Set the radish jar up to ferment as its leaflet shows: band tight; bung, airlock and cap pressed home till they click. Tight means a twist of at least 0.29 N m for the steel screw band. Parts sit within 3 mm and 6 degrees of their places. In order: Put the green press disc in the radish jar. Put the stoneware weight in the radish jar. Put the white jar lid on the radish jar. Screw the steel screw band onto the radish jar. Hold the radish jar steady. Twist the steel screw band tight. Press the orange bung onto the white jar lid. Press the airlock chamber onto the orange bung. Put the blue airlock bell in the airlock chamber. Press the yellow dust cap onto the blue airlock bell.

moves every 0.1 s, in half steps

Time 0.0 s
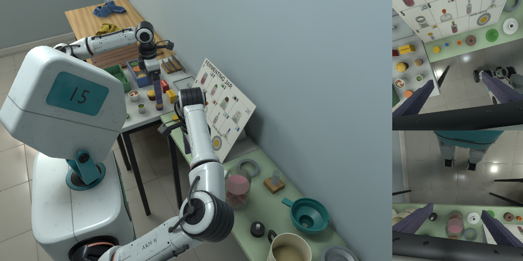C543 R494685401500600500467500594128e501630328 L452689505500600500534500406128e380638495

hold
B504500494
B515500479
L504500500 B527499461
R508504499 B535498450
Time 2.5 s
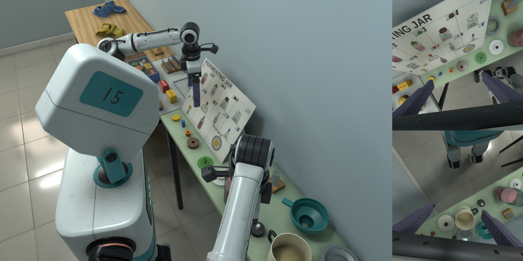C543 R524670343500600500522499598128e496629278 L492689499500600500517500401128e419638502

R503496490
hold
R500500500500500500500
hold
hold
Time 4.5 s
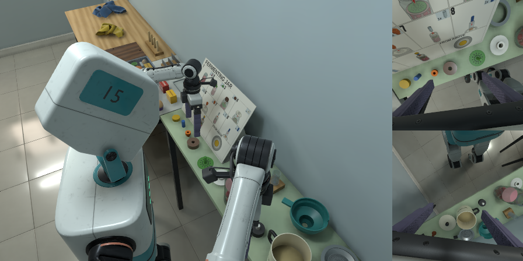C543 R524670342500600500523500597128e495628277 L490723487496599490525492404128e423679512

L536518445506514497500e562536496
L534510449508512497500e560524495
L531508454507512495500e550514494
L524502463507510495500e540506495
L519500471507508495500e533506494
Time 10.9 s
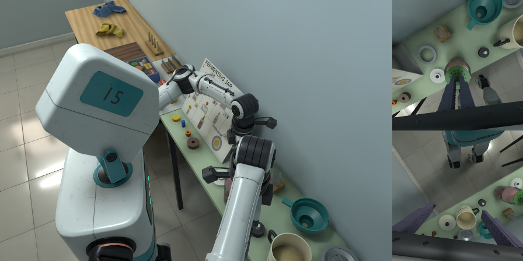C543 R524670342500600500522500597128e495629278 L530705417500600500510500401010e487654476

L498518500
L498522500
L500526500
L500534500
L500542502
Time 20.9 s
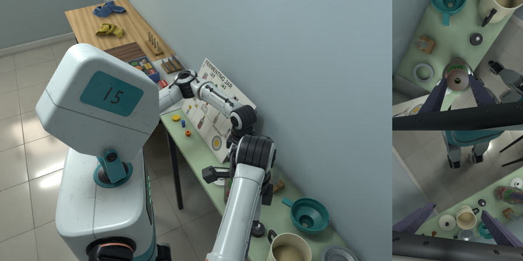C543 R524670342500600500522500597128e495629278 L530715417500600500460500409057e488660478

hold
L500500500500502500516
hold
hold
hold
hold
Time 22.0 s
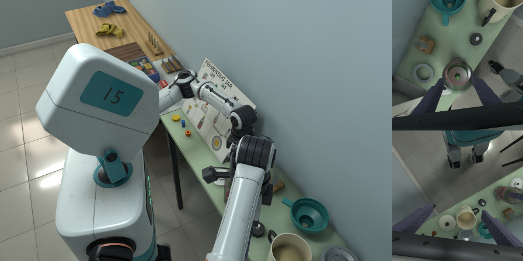C543 R524670342500600500522500597128e495629278 L530715417500600500459500409073e488660478

L482464516500500500479
L458466537
L439486558e447496561
L436518568e436510570
L444550569
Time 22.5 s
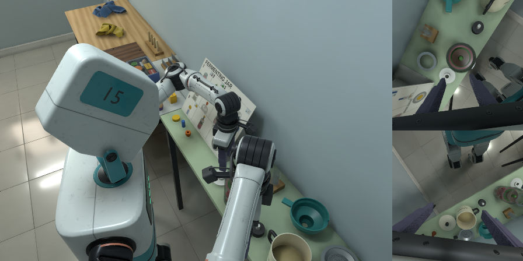C543 R524670342500600500522500597128e495629278 L519711429501600500459500409053e477659490

L467582562
L489604554
L507616543
L519614536
L519594524e497536504
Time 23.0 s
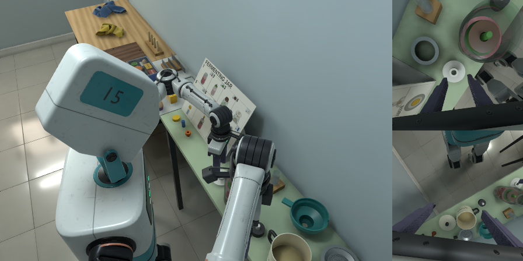C543 R524670342500600500522500597128e495629278 L516738442500600500459500409052e468673500

L514568512e498520502
L506536503
hold
L500500500
hold
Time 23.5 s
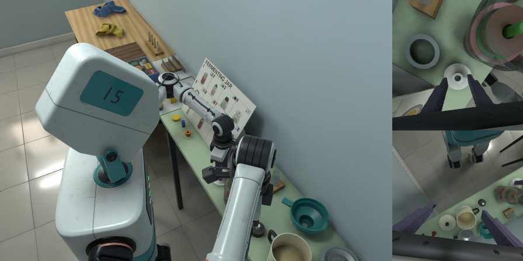C543 R524670342500600500522500597128e495629278 L518748444500600500459500409052e468676500

L500502500
L500510500500498500500
L500520500
L500526500
L500526500
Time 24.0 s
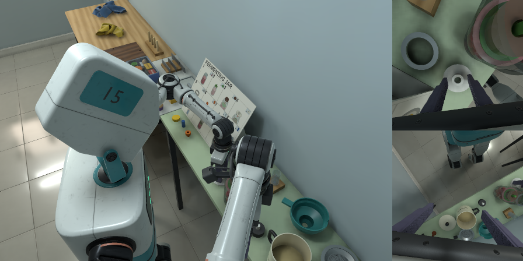C543 R524670342500600500522500597128e495629278 L518752444500600500460500409052e468677500

L500516500
L500504500500500498500
hold
L500500500500500500460
L500500500500500500460
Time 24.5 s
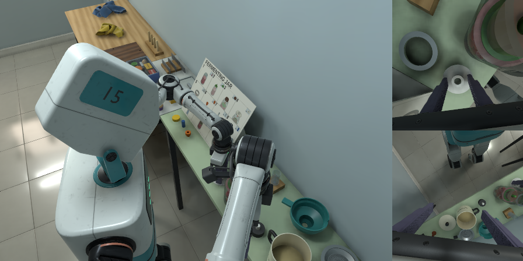C543 R524670342500600500522500597128e495629278 L518754444500600500459500409052e468678500

L500500500500500500460
hold
L500500500500500500460
hold
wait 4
L498472500
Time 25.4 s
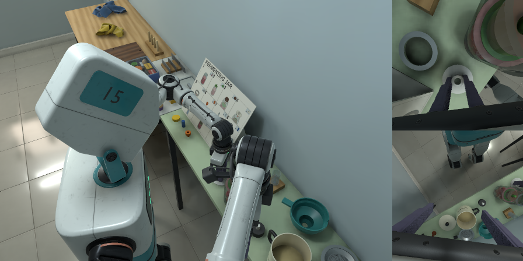C543 R524670342500600500522500597128e495629278 L518753444500600500459500409031e468678500

L494442501
L484412500
L474392499
L469380494e487448506
L470380486e499444494
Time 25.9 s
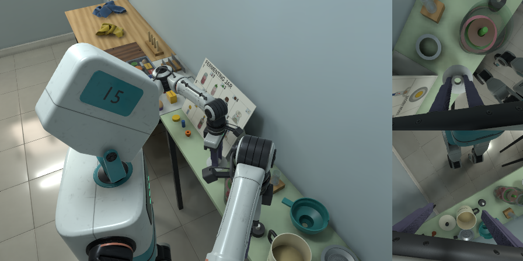C543 R524670342500600500522500597128e495629278 L512726443502600500460501409031e464669501

L482386470500500504500
L500396454
L524420437
L547450426
L569482421
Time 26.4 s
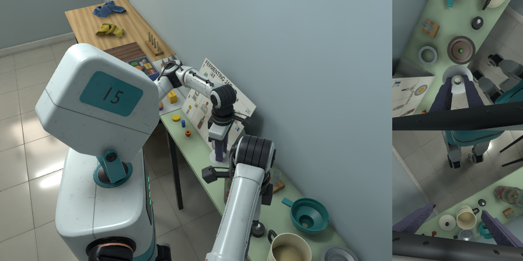C543 R524670342500600500522500597128e495629278 L518704428499600500460500409031e476657490

L579506424e565488425
L568526443e545496444
L546532468e528512468
L523524487e513512488
hold
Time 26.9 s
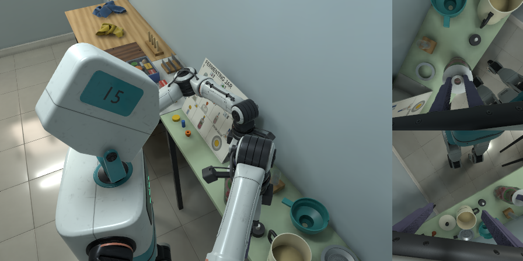C543 R524670342500600500522500597128e495629278 L530710417499600500460500409031e488657477

hold
L500500500
hold
L500504500
L500510500
L500512500
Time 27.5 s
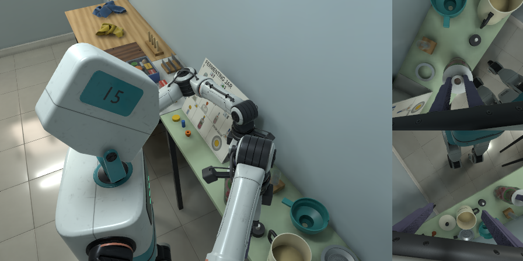C543 R524670342500600500522500597128e495629278 L530711417500600500460500409031e488657477

L500512500500502500500
L500512500
L500510500
L500510500
hold
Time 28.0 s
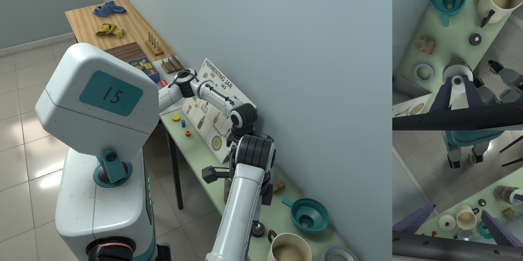C543 R524670342500600500522500597128e495629278 L530714417500600500459500409031e488659478

hold
L500502500500500500516
hold
hold
hold
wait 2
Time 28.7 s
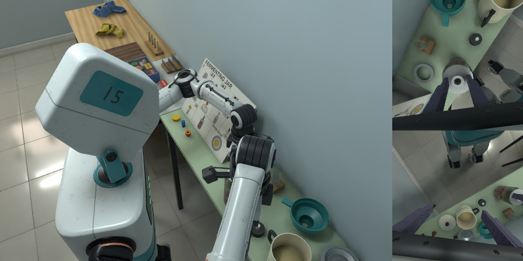C543 R524670342500600500522500597128e495629278 L530714417500600500459500409047e488659478

hold
hold
R502520518 L502474502500490500500
R503542540500504504500 L507452507500478500500
R502564562504522518500 L520446528500462500500
R498580579512542531500 L532458550500444500540
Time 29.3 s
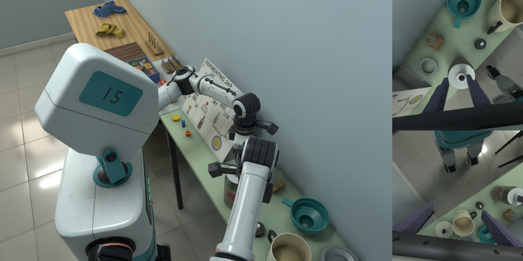C543 R524680352492600503533500594128e500630282 L533705421500600500480500402047e487655477

R499588591521558540500e541538525 L545486573500426500540e482490518
R498588595530568545500e537550505 L551516588500416500540e481502525
R500588599538572544500e532564482 L546548591500410500540e482520530
R504586600543572539500e522574465 L537578584500406500540e484534532
R511584601548572532500e510580452 L527598573502404500524e486542532
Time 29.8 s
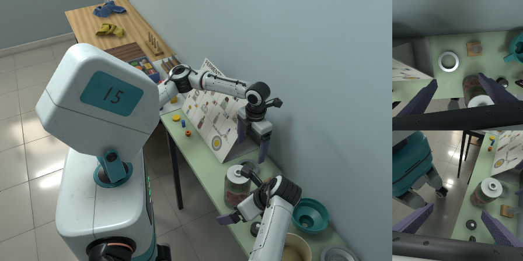C543 R524705379469584546583500556128e509645283 L545716444499600499559500419112e483658484

R515582601552574526500e504580449 L518608560502408500500e485544528
R520580596553572520500e500588452 L507612543502426498500
R523574588552568512500e502596464 L502610532500446498500
R519556570545556505500e504566485 L500592518500472498500
R513538553536542500500 L501570508
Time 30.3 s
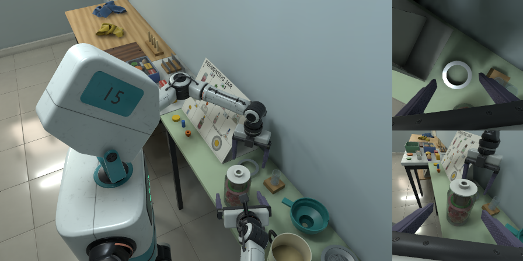C543 R529724402500551586600500500128e511666274 L546744453500600500591500459112e480670489

R506520530522524499500 L500540502500500500500
L500514502500500500500
L500500498
hold
hold
hold
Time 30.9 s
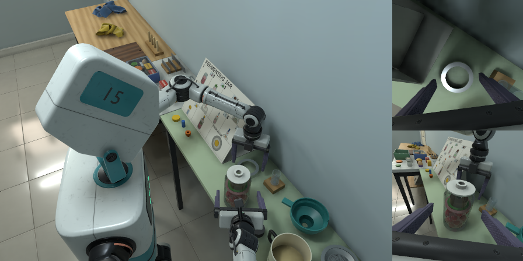C543 R529726404506546589600501493128e513664277 L546747453500600500591500459112e481673489

L500512500
L500526500
L498534502
L500532502
L500520500
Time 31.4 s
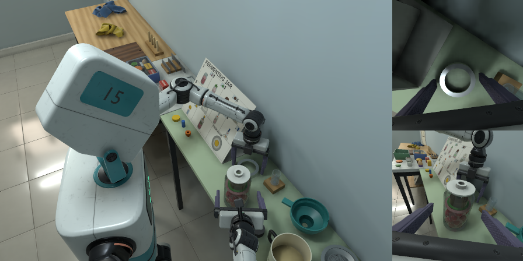C543 R529726404506546589600500493128e513664277 L546754454500600500591500459112e481676489

hold
hold
L500500500500500500460
L500500500500500500460
L500500500500500500460
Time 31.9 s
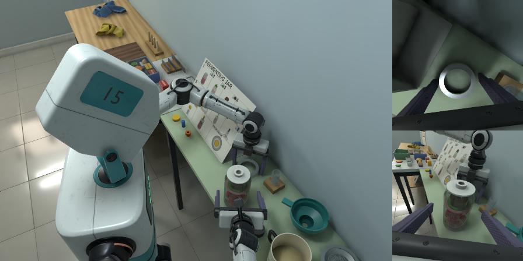C543 R529726404506546589600500493128e513664277 L546754454500600500591500459097e481676489

L500500500500500500460
L500500500500500500460
L500500500500500500490
L500498500500500500490
L500498500500500500490
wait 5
R502514520 L500478500500498500500
R505530542 L500450500500496500500
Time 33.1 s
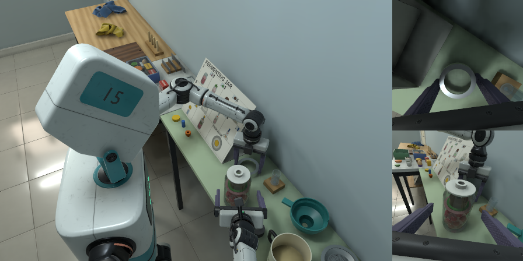C543 R530728407506546589600500493128e514664279 L546751453500600500592500460091e481675489

R505538554 L500422498500488500500e498460500
R505536554 L499404492500480500500
R504530548 L498392486500476500500
R503524540 L498388480500474500500
R503514524 L495390472500472502500
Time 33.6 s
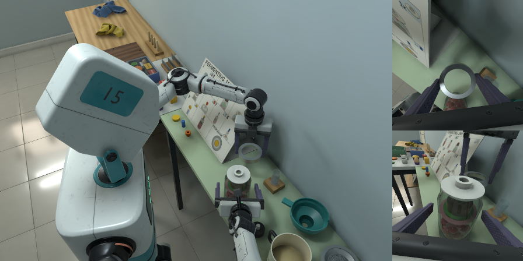C543 R530736420506546589600501493128e520666296 L546723450501600500598499479091e480664489

R503504508502500498500 L487394461500472502500e507446477
L479402448500474500500e507446475
L474416437500476500500e509454473
L467442426500476500500e511464472
L462470418500478500500e513474472
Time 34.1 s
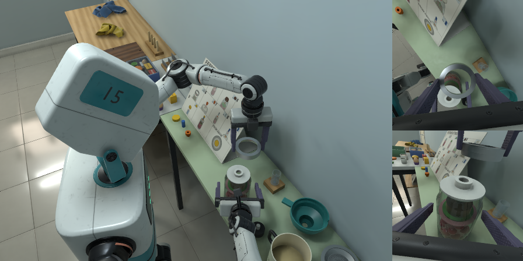C543 R531736420506545589600500493128e521667296 L539702433501600500600499504091e482651482

L457502415500484502500e513488476
L458524419498490502500
L466538440498494500500
R500500500500500500460 L479538464498498500500
R500500500500500500460 L490524483
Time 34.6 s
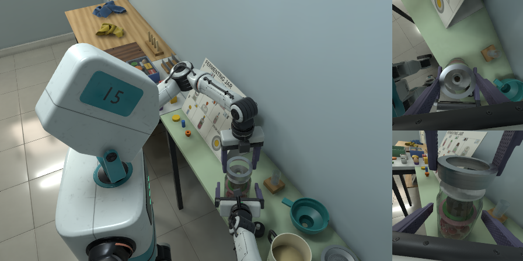C543 R531736420506545589600500493128e521667296 L530709417500600500599500511091e486651477

R500500500500500500460
hold
R498500500500500500460
R500500500500500500460
R500500500500500500490
R500500500500500500490
R500500500500500500490
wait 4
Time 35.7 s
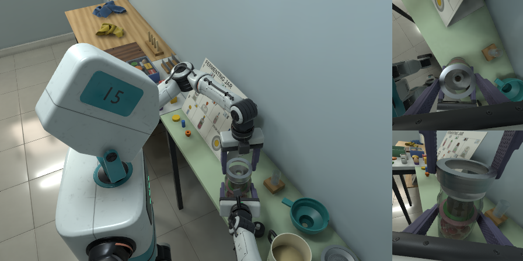C543 R531736420506545589600500493096e521667296 L530709417500600500599500511091e486651477

L502508500
L502514500
L502518500
L502520500
L500522500
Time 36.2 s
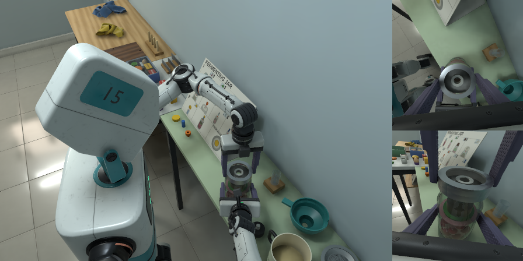C543 R531736420506545589600500493096e521667296 L531714417500600500599500511091e487653477

L500520500
L500512500
hold
hold
L502502500500544500500
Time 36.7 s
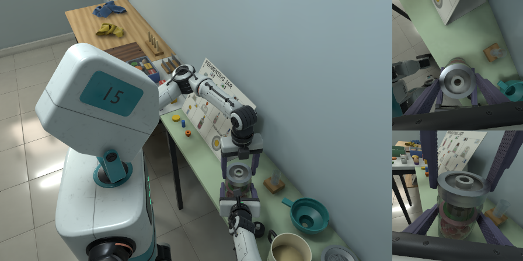C543 R531736420506545589600500493096e521666297 L530716417500600500600500507091e487655478

L502502500500588500500e502506500
L502502500500604500500
L502502500500606500500
L502502500500606500500
L502502500500606500500e502510502
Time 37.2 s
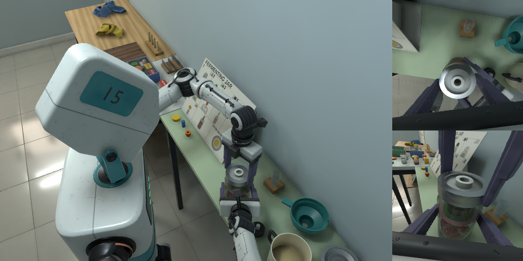C543 R531736420506545589600500493096e521667296 L530716417500600500561500421091e488658478

L502502500500606500500
L502502500500606500500
L502502500500606500500
L502502500500606500500e502508500
L502502500500604500500
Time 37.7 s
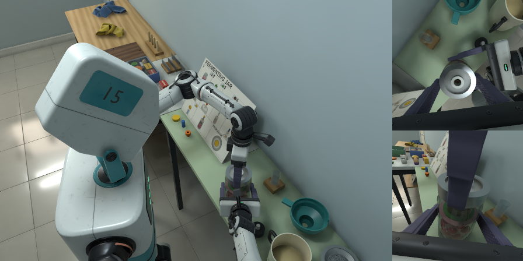C543 R531736420506545589600500493096e521666297 L530716417500600500467500405091e489661478

L502502500500604500500
L502502500500606500500
L500502500500606500500e502510500
L500502500500606500500
L500502500500606500500e500508502
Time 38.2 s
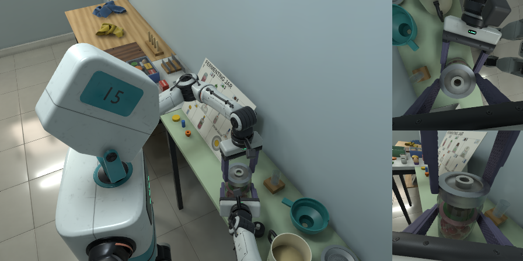C543 R531736420506545589600500493096e521666297 L530716417500600500403500476091e489664478

L500502500500604500500
L502502500500604500500
L500502500500604500500e500504500
L500504500500604500500
L500504500500606500500
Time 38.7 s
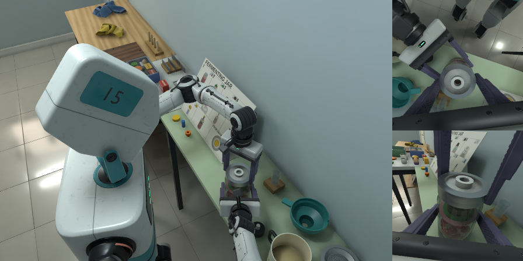C543 R531736420506545589600500493096e521666297 L530716417500600500426500568091e489665478

L500504500500606500500
L500504500500604500500e500500500
L500504500500604500500e496484502
L500504500500604500500
L500504500500604500500e500500500
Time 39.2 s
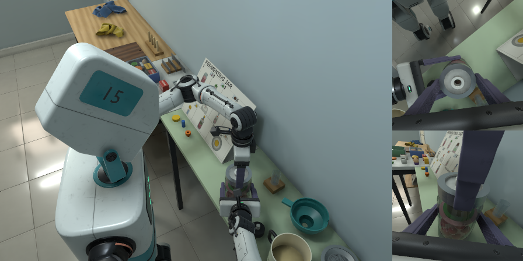C543 R531736420506545589600500493096e521666297 L530716417500600500516500599091e489665478

L500504500500606500500
L500504500500598500500
L500504500500560500500
L500502500500522500500
hold
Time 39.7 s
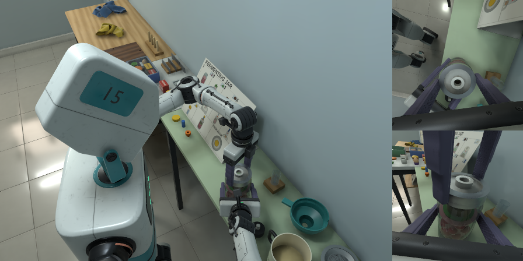C543 R531736420506545589600500493096e521666297 L530716417500600500567500574091e490666478

hold
L500504500500498500513
hold
hold
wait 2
L500498500500500500500
